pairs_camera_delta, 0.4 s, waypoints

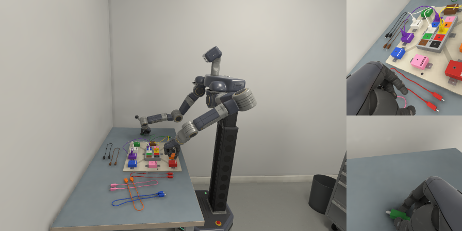R -294 176 1787, -45 76 48, 54 -20 82, 0, tips 16 35 124, 17 57 126, 6 43 71, -10 41 63, -21 39 57. L -5 236 1084, 2 92 39, 88 18 -45, 11, tips 15 -28 125, 15 -65 125, 6 -44 74, -10 -40 66, -21 -39 59. Base. Camera 1485, 5 -96 -27

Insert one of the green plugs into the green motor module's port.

R: position x=-2 y=-21 z=-22 rotation rx=-1.2 ry=-11.3 rz=-7.9 grip=-1 thumb thumb_x=+0 thumb_y=+6 thumb_z=-1 index index_x=+0 index_y=-8 index_z=-2 middle middle_x=+1 middle_y=+0 middle_z=-5 ring ring_x=+0 ring_y=+0 ring_z=-5 little little_x=+0 little_y=+1 little_z=-3 | L: position x=+0 y=+0 z=+0 grip=+1 thumb thumb_x=+0 thumb_y=+0 thumb_z=+0 index index_x=+1 index_y=+0 index_z=+0 middle middle_x=+0 middle_y=+0 middle_z=+0 ring ring_x=+0 ring_y=+0 ring_z=+0 little little_x=+0 little_y=+0 little_z=-1 | base forward=+0 left=+0 turn_left=+0.0
